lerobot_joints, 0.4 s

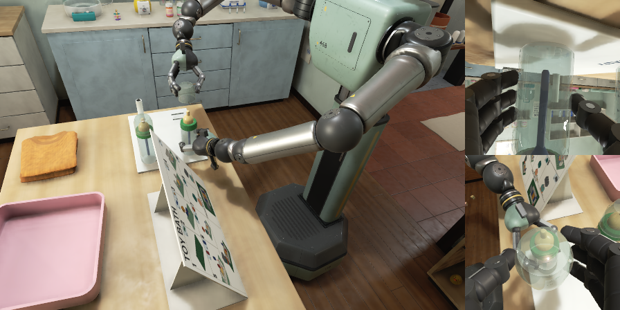R joints 96 69 -108 104 -30 29 155, 575 -202 1044, 25 78 -58, 95 -30 0, 55, tips 0 -36 144, 23 27 145, 0 37 146, -23 35 146. L joints 76 19 -122 78 10 12 -13, 591 -133 868, 20 -88 -44, 98 22 0, 53, tips 0 37 145, 23 -32 146, 0 -34 146, -23 -33 146. Torso joints 767. Base. Camera 867 671 1569, -37 -64 -67, -89 45 6
{"right_j1.pos": 96.5, "right_j2.pos": 68.8, "right_j3.pos": -107.6, "right_j4.pos": 104.4, "right_j5.pos": -30.0, "right_j6.pos": 29.2, "right_j7.pos": 155.5, "right_grip.pos": 44, "right_thumb_x.pos": 0.0, "right_thumb_y.pos": -35.7, "right_thumb_z.pos": 144.2, "right_index_x.pos": 23.0, "right_index_y.pos": 27.3, "right_index_z.pos": 145.3, "right_middle_x.pos": 0.0, "right_middle_y.pos": 37.0, "right_middle_z.pos": 146.5, "right_ring_x.pos": -23.0, "right_ring_y.pos": 35.5, "right_ring_z.pos": 146.4, "left_j1.pos": 76.0, "left_j2.pos": 18.7, "left_j3.pos": -121.7, "left_j4.pos": 77.9, "left_j5.pos": 9.7, "left_j6.pos": 11.9, "left_j7.pos": -12.7, "left_grip.pos": 42, "left_thumb_x.pos": 0.0, "left_thumb_y.pos": 36.6, "left_thumb_z.pos": 144.5, "left_index_x.pos": 23.0, "left_index_y.pos": -31.6, "left_index_z.pos": 146.3, "left_middle_x.pos": 0.0, "left_middle_y.pos": -33.6, "left_middle_z.pos": 146.4, "left_ring_x.pos": -23.0, "left_ring_y.pos": -32.5, "left_ring_z.pos": 146.4, "t1.pos": 767.3, "forward.pos": 0.0, "left.pos": 0.0, "turn_left.pos": 0.0}

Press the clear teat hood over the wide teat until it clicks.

{"right_j1.pos": 95.5, "right_j2.pos": 65.7, "right_j3.pos": -106.5, "right_j4.pos": 104.4, "right_j5.pos": -29.5, "right_j6.pos": 26.3, "right_j7.pos": 157.4, "right_grip.pos": 32, "right_thumb_x.pos": 0.0, "right_thumb_y.pos": -1.3, "right_thumb_z.pos": 132.4, "right_index_x.pos": 23.0, "right_index_y.pos": 14.9, "right_index_z.pos": 142.3, "right_middle_x.pos": 0.0, "right_middle_y.pos": 13.0, "right_middle_z.pos": 141.4, "right_ring_x.pos": -23.0, "right_ring_y.pos": 14.6, "right_ring_z.pos": 142.3, "left_j1.pos": 75.9, "left_j2.pos": 18.8, "left_j3.pos": -121.7, "left_j4.pos": 77.9, "left_j5.pos": 9.8, "left_j6.pos": 12.0, "left_j7.pos": -12.7, "left_grip.pos": 30, "left_thumb_x.pos": 0.0, "left_thumb_y.pos": 0.7, "left_thumb_z.pos": 131.7, "left_index_x.pos": 23.0, "left_index_y.pos": -12.3, "left_index_z.pos": 141.7, "left_middle_x.pos": 0.0, "left_middle_y.pos": -13.3, "left_middle_z.pos": 141.7, "left_ring_x.pos": -23.0, "left_ring_y.pos": -10.9, "left_ring_z.pos": 140.7, "t1.pos": 767.3, "forward.pos": 0.1, "left.pos": -0.1, "turn_left.pos": 0.0}
